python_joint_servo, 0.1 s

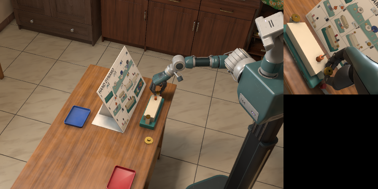R joints -47 33 44 108 60 -49 -15, 262 -509 91, 0 0 -100, 98 -19 0, 18, tips 14 30 124, 24 64 126, 7 64 125, -10 40 64, -21 40 57. Torso joints 805. Base. Camera 983 747 1481, -31 -64 -70, -92 39 6
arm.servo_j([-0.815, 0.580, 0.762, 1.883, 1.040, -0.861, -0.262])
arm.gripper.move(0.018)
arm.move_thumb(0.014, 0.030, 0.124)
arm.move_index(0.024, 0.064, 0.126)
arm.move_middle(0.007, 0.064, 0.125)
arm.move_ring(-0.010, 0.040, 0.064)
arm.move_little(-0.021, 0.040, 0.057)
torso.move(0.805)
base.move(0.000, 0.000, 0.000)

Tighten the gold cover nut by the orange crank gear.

arm.servo_j([-0.647, 0.389, 0.753, 2.005, 0.524, -1.040, 0.263])
arm.gripper.move(0.003)
arm.move_thumb(0.017, 0.039, 0.122)
arm.move_index(0.023, 0.057, 0.124)
arm.move_middle(0.006, 0.059, 0.123)
arm.move_ring(-0.010, 0.040, 0.061)
arm.move_little(-0.020, 0.040, 0.056)
